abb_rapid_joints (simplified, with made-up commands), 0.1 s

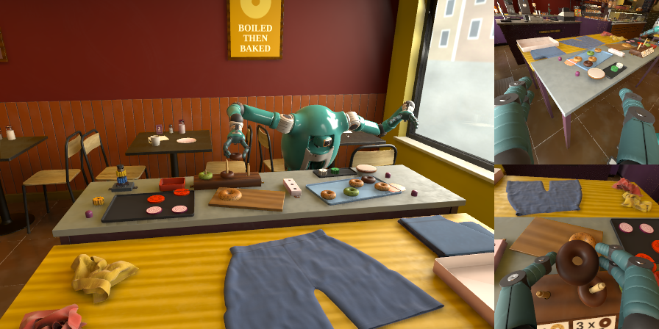R joints 102 120 -79 92 -81 32 -87, 578 -623 1031, 82 -14 -56, -9 -99 11, 57, tips 0 -37 145, 12 36 146, -12 38 146. L joints -11 60 82 118 -51 75 -120, 341 435 1089, 72 -61 -32, -64 -77 1, 126, tips 0 75 145, 12 -74 147, -12 -74 147. Torso joints 370. Base. Camera 2092 -844 1514, -93 17 -33, 18 98 0
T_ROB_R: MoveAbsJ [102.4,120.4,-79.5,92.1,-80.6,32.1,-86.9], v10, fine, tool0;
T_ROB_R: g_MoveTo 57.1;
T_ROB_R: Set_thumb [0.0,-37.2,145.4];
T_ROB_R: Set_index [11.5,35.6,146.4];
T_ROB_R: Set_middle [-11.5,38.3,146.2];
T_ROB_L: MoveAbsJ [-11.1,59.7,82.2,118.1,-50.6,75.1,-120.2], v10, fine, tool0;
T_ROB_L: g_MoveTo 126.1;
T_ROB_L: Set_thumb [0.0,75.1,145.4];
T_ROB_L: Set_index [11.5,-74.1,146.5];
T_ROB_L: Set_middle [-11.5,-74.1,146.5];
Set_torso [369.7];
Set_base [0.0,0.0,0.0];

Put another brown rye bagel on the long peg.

T_ROB_R: MoveAbsJ [102.3,120.4,-79.4,92.2,-80.8,31.9,-86.3], v10, fine, tool0;
T_ROB_R: g_MoveTo 54.1;
T_ROB_R: Set_thumb [0.0,-34.5,144.8];
T_ROB_R: Set_index [11.5,36.6,146.3];
T_ROB_R: Set_middle [-11.5,34.7,145.7];
